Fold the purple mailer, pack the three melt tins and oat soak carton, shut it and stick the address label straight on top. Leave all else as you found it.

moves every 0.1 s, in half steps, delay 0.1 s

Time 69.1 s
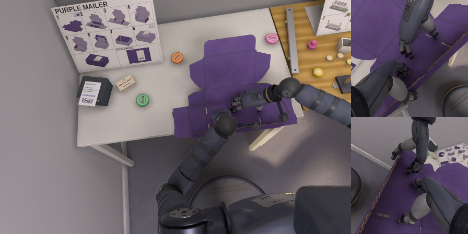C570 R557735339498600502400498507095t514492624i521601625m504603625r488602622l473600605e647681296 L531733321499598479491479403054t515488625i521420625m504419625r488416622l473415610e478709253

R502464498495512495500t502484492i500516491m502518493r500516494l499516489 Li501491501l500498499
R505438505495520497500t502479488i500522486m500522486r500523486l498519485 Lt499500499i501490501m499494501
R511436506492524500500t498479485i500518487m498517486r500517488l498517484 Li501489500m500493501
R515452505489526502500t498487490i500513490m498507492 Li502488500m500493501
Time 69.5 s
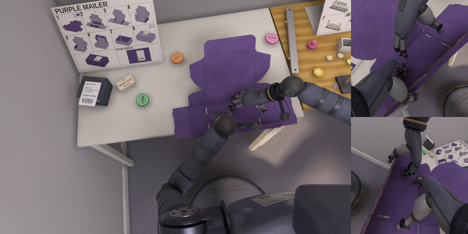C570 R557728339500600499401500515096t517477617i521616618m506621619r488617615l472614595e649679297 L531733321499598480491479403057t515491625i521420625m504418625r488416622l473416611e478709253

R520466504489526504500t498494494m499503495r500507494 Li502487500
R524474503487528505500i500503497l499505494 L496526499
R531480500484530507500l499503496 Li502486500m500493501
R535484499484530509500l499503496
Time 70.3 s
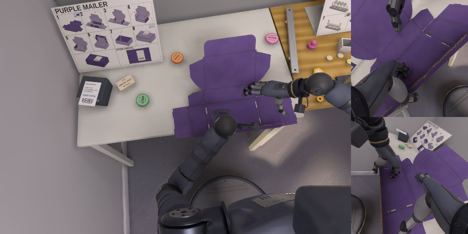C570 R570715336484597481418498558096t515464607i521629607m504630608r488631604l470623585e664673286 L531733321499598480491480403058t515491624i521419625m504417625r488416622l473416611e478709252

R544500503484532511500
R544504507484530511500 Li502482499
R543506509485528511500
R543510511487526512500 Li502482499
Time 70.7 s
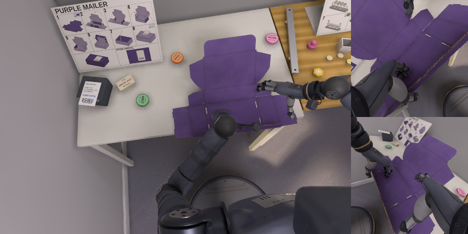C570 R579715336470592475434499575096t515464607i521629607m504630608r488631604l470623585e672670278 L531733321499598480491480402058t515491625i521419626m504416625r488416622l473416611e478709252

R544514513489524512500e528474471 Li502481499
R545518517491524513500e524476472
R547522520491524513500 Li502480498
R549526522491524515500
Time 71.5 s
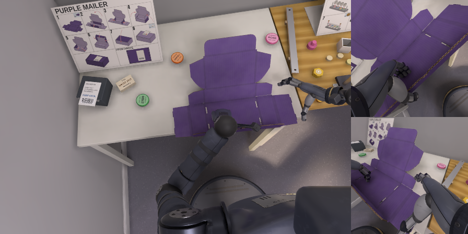C570 R596721342447582478462500592096t515464607i521629607m504630608r488631604l470623585e678665268 L531733321499598480491480402060t515490624i521414625m504415625r488416622l473416611e477709252

R485542544497502505500 Lm500495501
R475534534 Li502485498
R465524520 Lt499500501
R465514503500500500500 Li502486499m500496502
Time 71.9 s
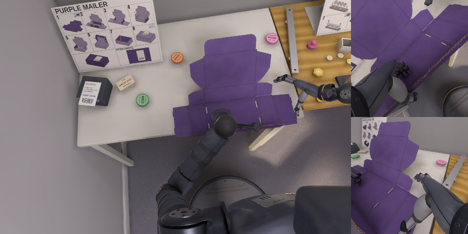C570 R594729349443579478464500593096t515464607i521629607m504630608r488631604l470623585e672674272 L531733321499598480491480402060t515490624i521414625m504415625r488416622l473416611e477709252

R470508488
R481506472500502500500
R493504462498504500500 Lt500498500i500496501m500498501r500504500l499498499
R499504455 Lt500493500i499504501m500501500r500505500l499503499
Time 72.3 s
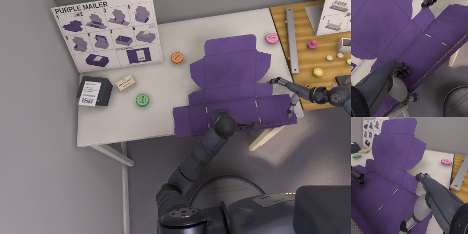C570 R587731345442579479466500594096t515464607i520631606m504630608r488631604l470623585e672674271 L531733321499598480491480402063t515491625i522413625m504416626r488416622l473416611e477709252

R501504455500502500500i501498502 Lt501489499i499508500m500502499
R495504464498510500500 Lt501489499
R484504478498520500500t500502501m500498501r500498502l501498503 Li500507500m500503500r500502500l500501499
R476502489498528500500t500508507m500490508r500490509l502490510 Lt500497500r500503500l500502499
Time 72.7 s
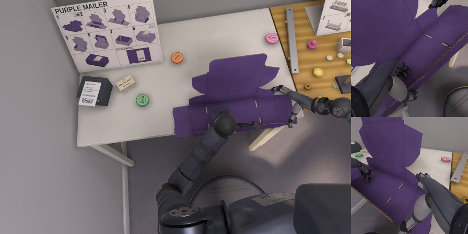C570 R587731337441579482472500596096t515464607i522631606m504630608r488631604l470623585e675672265 L531733322499598480491481402053t515485624i521416625m504418625r488420622l472419610e477709253

R473500495500530500500t500512510i500499501m500488510r500488510l502489511 Lt500499500i500505500
R481498502500524500500m500489509r500488509l501490509 Lt500500501
R488498510t503506505i500498501r500490507l500492506 Lt501500500i500503501m500499500
R497496516t500503501i500493504m500499499r500501499l500504496 Lt501500500
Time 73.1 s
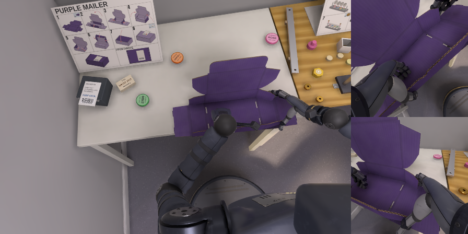C570 R583730336439579493490500599096t514474615i521630607m504619618r488618615l472611597e672680260 L531733322499598480491480402053t514487624i521417624m504420625r488423622l472421609e477709253

R499496516t499511504i499489506m500497498r500504497l500507494
R499496514t499520507i499487507m500495499 Li500502501
R499494514t499513505i500493504m500497500 Lt501500500
R499496514t499509503i501492505m500495503r500496503l500496504
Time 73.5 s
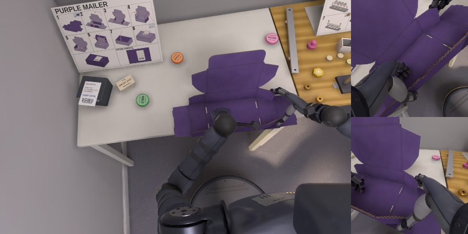C570 R583729339439579494490500599096t513487621i520619613m504614617r488620613l472617592e671680262 L531733322499598480491480402054t515487624i521417625m504419625r488423622l472421609e477709253

R499496514t499506502i501493505m500495504r500495504
R498496512t499508502i502492505r500495504l500495504
R494496509t500511502i502492504m500495503r500496503l500496503 Lm500499500
R489498506500500498500t500513502i501492504m500494503r500496502l500496503
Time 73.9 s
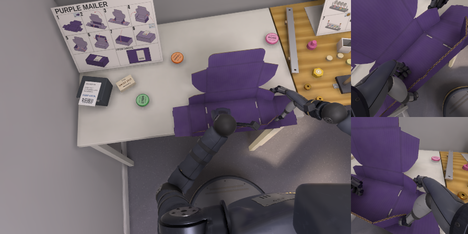C570 R583728341439579493490500599096t512493623i521612618m504609621r488615617l472612597e671680263 L531733322499598480491480402055t515488624i521417625m504419625r488423622l472421609e477709253

R484500501501500496500t501513501i501492503m500494502r500496502
R480502498t500513501i501491504m500494503r500495502l500496503
R478502498500500498500t501516501i501487505m500491503r500493503l500494504e490510508
R476502497499500496500t501512501r500493502e488512510
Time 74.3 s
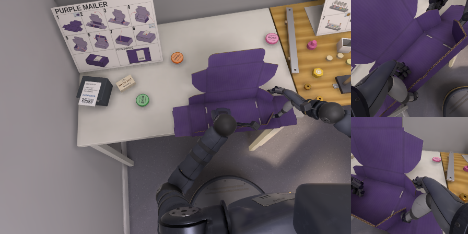C570 R580728341440580494490500600080t511507624i521603622m504602624r488610620l472607600e669682264 L531733322499598480491480402055t515488624i521417625m504419625r488423622l472421609e477709253

R472504496499498494500t504511503i499489505m500490501r500489501l501492505e482520509
R464506495500498490500t503496502i499497502m500503500r500501500l500501500
R457506491501500484500t503487501i500502501m500507500
R451504492501500484500t502482499i501506499m500510500
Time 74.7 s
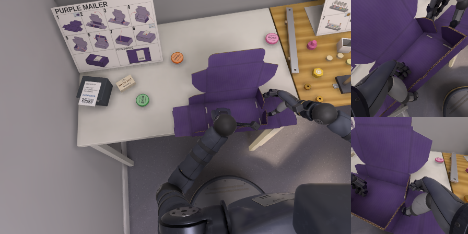C570 R574728339445583494490500600066t513515627i520595627m504596626r488604621l472602603e663688266 L531733322499598480491480402056t515488624i521417625m504419625r488423622l472421609e477710253

R450506494501498486500t502484498i501506499
R450506496500498488500t502487498i501504499m500504499
R452506496500500488500t501490498i501503499
R464504499500500492500t502493498i501503499r500501500
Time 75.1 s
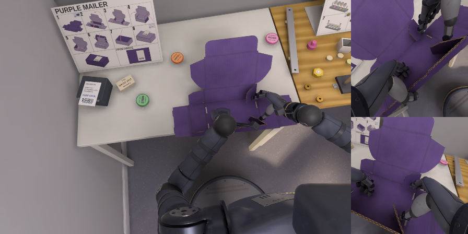C570 R565729338453588495490500599089t513498626i520601626m504604626r488607621l471605602e656693269 L531733322499598481491481402056t515489624i521417625m504418625r488423622l472421609e477710253

Rt501493498i501505498m500502499r500502499l500501499
R513502507500500498500t501492497i500508497m500504499r500502499l500502499
R542498513501500496500t501492498i500509497r500502499
R567492513500500492500t501493497i500510496
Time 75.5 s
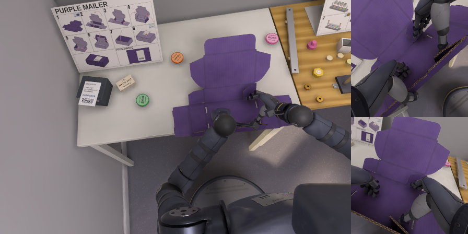C570 R563729338457590496490500599096t515489623i521604625m504608624r488609620l471606601e654694270 L531733322500598481491481402056t515489624i521417625m504418625r488423622l472421609e477710253

R581488512501500486500t500494498
R585488505505500485500t500497498i500502498
R580490496513498484500t499500500i500498501
R574492488521498486500t500502501i500497501e559450459
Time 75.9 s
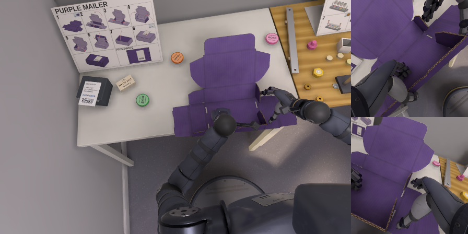C570 R581727340466594499490498599096t515483621i521611621m504609624r488610620l471607601e666685266 L531733322500598481491481402056t515489624i521417625m504418625r488423622l472421609e477710253

R569492483527496485500
R546496485520496490500
R518500493509498496500
hold
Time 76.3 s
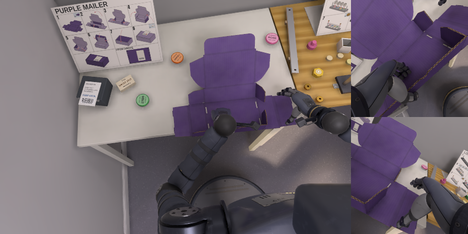C570 R593725337474596513487483598096t515485622i521609623m504609624r488610620l471607601e674677259 L531733322499598481491481402056t515489624i521417625m504418625r488423622l472421609e477710253

hold
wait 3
R499502504
hold
hold
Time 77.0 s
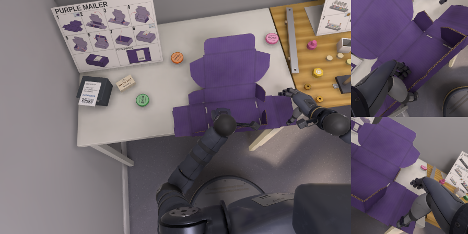C570 R593725337474596513486483598096t515485622i521609623m504609624r488610620l471607601e674678259 L531733322500598481491481402056t515489624i521417625m504418625r488423622l472421609e477710253

R516504479513502495500t500501500i500499501m500497501r500498501l501498501
R533504456529502489500t500510502i500491503m500489501r500490501l501491505
R538504444535502487500t500511502i500488503m500487501r500488501l501490505
R535508448537502489500i500489502m500488500r500489501l500493504
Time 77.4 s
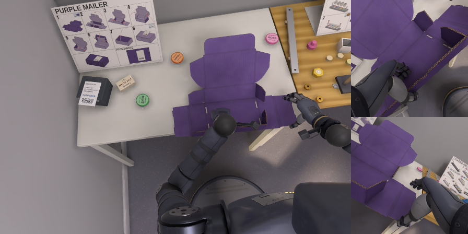C570 R599726330480593530486467594092t515493624i521601625m504600625r488601621l472599605e677676246 L531733322500598480491481402056t515489624i521417625m504418625r488423622l472421609e477710253

R526524460536504491500t500503501i500489500m500488500r500487500
R515538475536506491500t500509501i500489500m500488500r500487500
R508548489532508492500t500513500i500490499m500488500r500488500l500492503e424564399
R502550502528506493500i500489500m500495500r500495500l500490503e416562420
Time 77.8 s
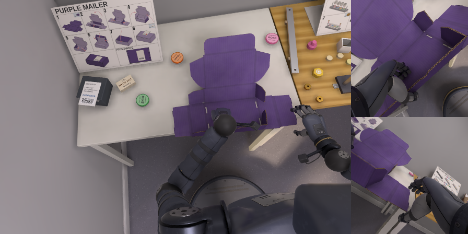C570 R603732325487583553487445583068t515503625i521587625m504585625r488586621l472595607e667684223 L531733322500598481491481402056t515489624i521417625m504418625r488423622l472421609e477710253

R497536524517502495500t500510500i500495500m500495500r500495500l500490502
R496514540507502497500t500504500i500495500r500496500l500493500
R496480540t500504500m500497500l500495500
R495454525t500499500i501500500m499500500
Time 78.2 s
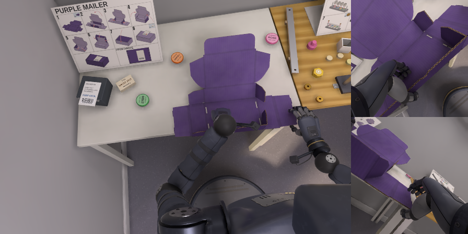C570 R602735331489579560487439578054t515511624i521580625m504580625r488580622l472583609e660691223 L531733322500598480491481402056t516489624i521417625m504418625r488423622l472421609e477709253

R489434512500502498500t500505500i500497500m500498500r500495500l500494500
R480424506500504498500t500512499i500494500m500497500
R471424504500508500500t501520498i499491499m500495499e510498531
R464428505500510502500t501517498e496512532
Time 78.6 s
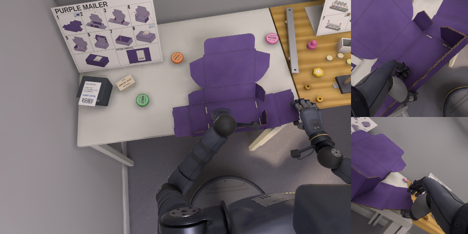C570 R599719332492579561490439578043t516518624i521574625m504577625r488576622l472577609e664689229 L531733322499598481491481402057t516489624i521416625m504418625r488423622l472421609e477709253

R452432505499510504500t499496500i500505500m500502500r500504500l500504500
R444438505499512506500t499489501 L496526491
R443448509496514511500t500489501i500508501
R447466512493512517500t500494500i500503500
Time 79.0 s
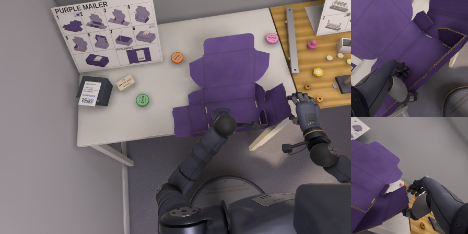C570 R588706332493579560500439580051t514513624i521579625m504579625r488579622l472581609e655698235 L531733322499598481491481402057t516489624i521416625m504418625r488423622l472421609e477709252

R464492519485508522500t501498500
R481516525477502524500i500499500
R494534529472496527500t502502500
R500540531472492527500
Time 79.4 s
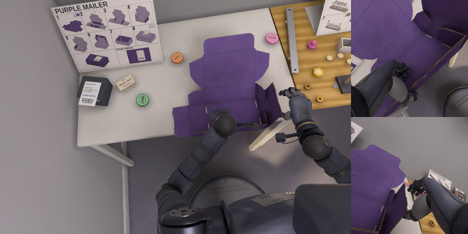C570 R583707336483584551510450586054t514510624i521580625m504579625r488580622l472581609e648703240 L531733322499598481491481402057t516489624i521416625m504418625r488423622l472421609e477709252

R502540529473492525500t502503500e533480539
R500540529473492525500t501503501
R499536535473488523500t501503501
R500530541475484524500
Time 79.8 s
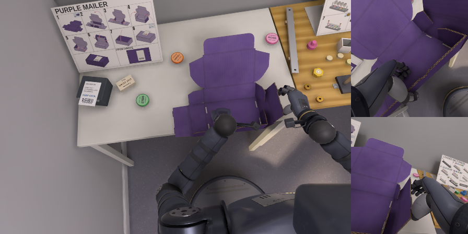C570 R582717342461588528511474596051t515513625i521579625m504579625r488580622l472581609e656698250 L531733322499598481491481402057t516489624i521416625m504418625r488423622l472421609e477709253

R501524547477482522500t501502500
R500522549477480522500
R498520551477478522500
R500522551477478522500
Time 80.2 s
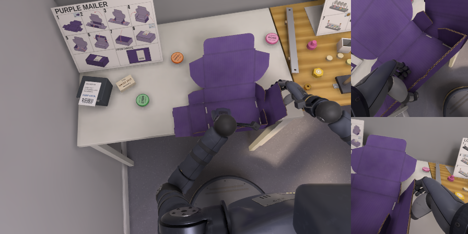C570 R582721349447584510501489599049t515515625i521579625m504579625r488580622l472581609e661692260 L531733322499598481491481402057t516489624i521416625m504418625r488423622l472421609e477709252

R500522551477478522500
R500520551477478522500
R497518546480478520500
R488516540482476517500t500500499
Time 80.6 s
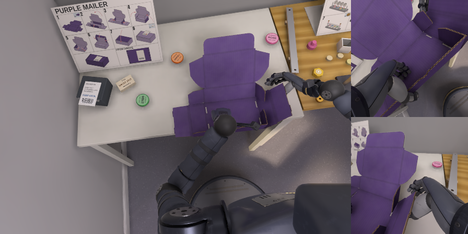C570 R582725360434573484482506598050t515514625i521579625m504579625r488580622l472581609e662684277 L531733322499598481491481402057t516489624i521416625m504418625r488423622l472421609e477709252

R478514530485472511500
R467508520489468506500
R461504511493466503500t501501500
R459502502496468499500t502502500
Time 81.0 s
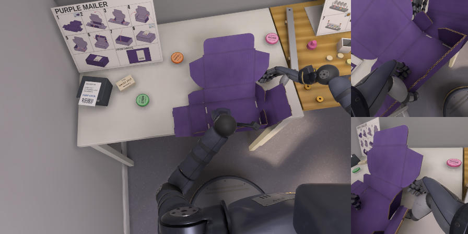C570 R576727364436567463460512591051t514513624i521579625m504579625r488580622l472581609e651685288 L531733322499598481491481402057t516489624i520417625m504418625r488423622l472421609e477709253

R466502485495478497500
R478500469493488496500
R488500459492498498500
R495500454492504498500t502499501i501501500
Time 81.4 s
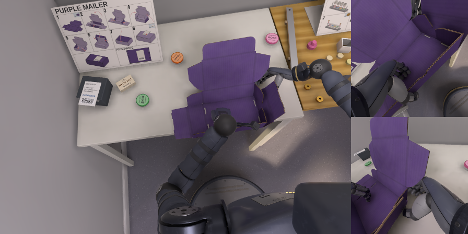C570 R572726359440565454451516586049t514516624i521580625m504579625r488580622l472581609e649685290 L531733322499598481491481402056t516489624i520417625m504418625r488423622l472421609e477709253

R497502455490508498500t503499501
R494502460490512498500t503498501i501498500
R487502471491524496500
R484500480491530496500i500497500
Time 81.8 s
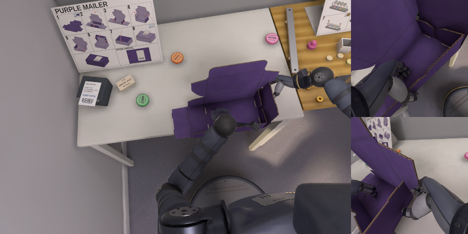C570 R571726352437564456461522589050t514515625i522581625m504580625r488580622l472581609e655685284 L531733322499598480491480402056t516489624i520418625m504419625r488423622l472421609e477709253

R486500487493522496500t503498500i500497500
hold
Rt506499500i499497500
Rt507499501
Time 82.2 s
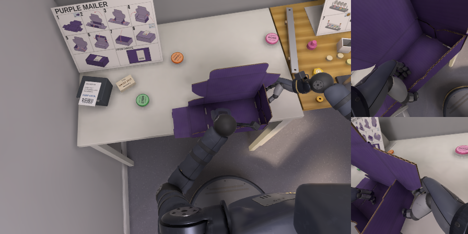C570 R570726351434564461470525592051t512514624i522580625m504580625r488580622l472581609e657685283 L531733322499598480491480402055t515489624i520419625m504419625r488423622l472421609e477709252

R491504494500504500500t508496501i499500500m500501500r500503500l500503500
R495504493500516498500t509496501m500502500
R500504490501530494500i500501500
R500502488501536494500t510496500i500502500
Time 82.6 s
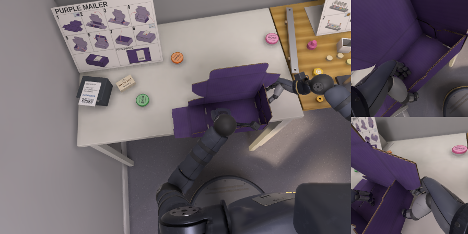C570 R571726351432565466477525594053t512513624i520580625m504581625r488582622l472584609e658685282 L531733322499598480491480402055t515489624i520419625m504419625r488423622l472421609e477709252

R499502485503538495500t510496500
R496502487503538495500t511496500
R496502487503538495500t511495500
R495502487503538495500t512495501e491528464
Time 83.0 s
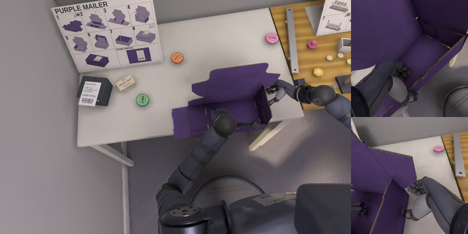C570 R574726350430570488506524597053t513513624i521582625m504582625r488582622l472584609e661686273 L531733322499598480491480402055t515489624i520419625m504419625r488423622l472421609e477709252

R492502488503536495500e484532466
R489502492502524498500t512494501
R485502495502512500500
R484502499t512493500
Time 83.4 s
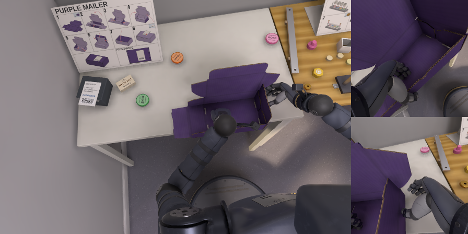C570 R575725349431572500522522595053t514514624i521582625m504582625r488583622l472584609e661689269 L531733322499598480491480402055t515489624i520419625m504419625r488423622l472421609e477709252

Rt512492500
R483502495502502500500t507498501i500498500m500497500r500497500l501498500
R483498484506502491500t503503500m500499500
R483494474510502480500t502510500i500495500m500497500
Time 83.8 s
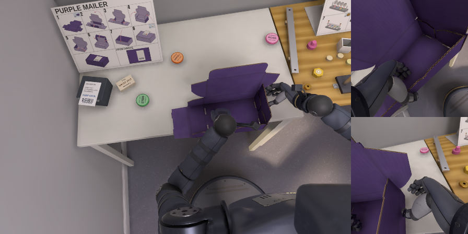C570 R575725349433574502523519595049t513517624i521580625m504580625r488580622l473583609e660690269 L531733322499598480491480402055t515489624i520419625m504419625r488423622l472421609e477709252

R484492470515502476500t502497500i500499500m500499500l500499500
R487492475515500478500t503492501
R492492478516500483500t503486502
R490492480519496485500t505485502
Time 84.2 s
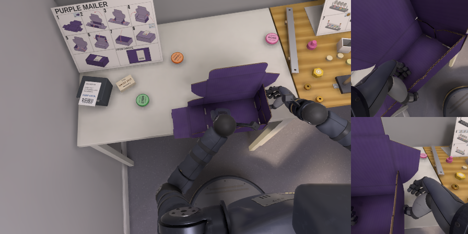C570 R574724345445583509525507597041t512523623i521579625m504579625r488580622l473582609e659692267 L531733322499598480491480402055t515489624i520420625m504419625r488423622l472421609e477709252

R487492481525494485500t506485501
R487490483530492484500t507486501
R485490485531490486500t508486501
R485490485531488486500t509487501e502504478
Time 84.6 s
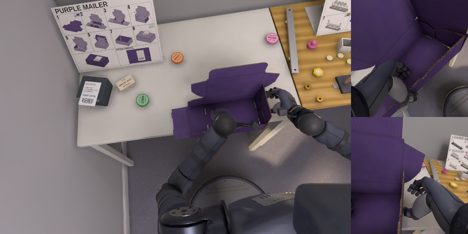C570 R574722342455586523520485597047t511517624i521579625m504579625r488580622l473582609e658693263 L531733322499598480491480402055t515489624i520420625m504419625r488423622l472421609e477709252

R485490485529488487500t510487500 L502524492
R482492486526486491500t511488500 L500524492
R482492488524484493500t512489500
R482494488522482492500t513490500
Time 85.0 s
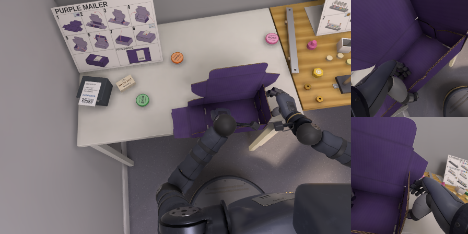C570 R573720341462584538506461592051t511513624i521579625m504579625r488580622l473582609e660693259 L531733322499598480491480402055t515490624i520420625m504419625r488423622l472421609e477709252

R482496488518480493500t513491500
R480496490516478493500t514492500i501500500
R478496489513476495500t506501500i501498500m500499500
R476496489511474496500t503508500i502496500m500498500
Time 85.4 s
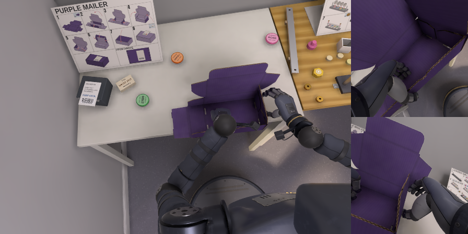C570 R572719340462582543490451586053t513512624i519580625m504579625r488580622l473582609e663691258 L531733322499598480491480402055t515490624i519420625m504419625r488423622l472421609e477709252

R474496489509472496500t502513499i502493499m500497499
R475496491509470494500t503511499
R477498493507468493500t505508500i502495500m500499500
R476498495505468493500t506505500i501498500m500501500
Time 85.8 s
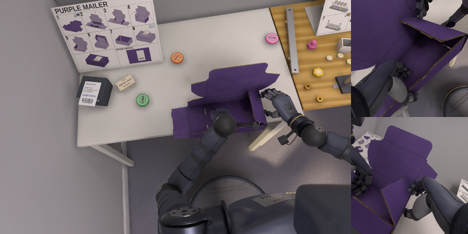C570 R569719339459582541470446579046t508516624i520577625m504576624r488580622l473582609e666686262 L531733322499598480491480402055t515490624i519420625m504419625r488423622l472421609e477709252

R478498498504470491500t507504501
R478498498502470490500t507503500i501501500m500502500
R478500498502468490500
R478502500502468488500t508504501
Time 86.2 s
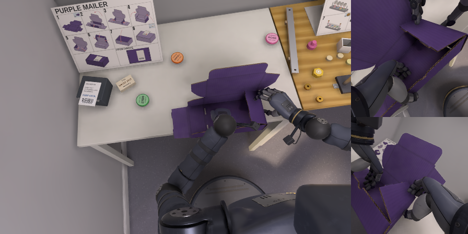C570 R567718339459584534449447568052t507511623i520578625m504578625r488580622l473582609e670678271 L531733322499598480491480402055t515490624i519420625m504419625r488423622l472421609e477709252

R480502500500470488500t508506501
R480504500500472488500t508510500i500498500m500499500
R482506500501474486500t508516500i500494500m500496500r500492500l500492500
R482506500503474486500t507522499i500492500m500495500
